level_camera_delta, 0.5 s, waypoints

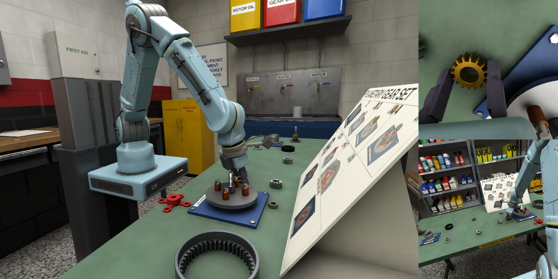R 91 235 560, 27 96 11, 37 1 -93, 43. Camera 256, -1 20 98, 100 3 0

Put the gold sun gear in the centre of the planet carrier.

R498459494500500500491
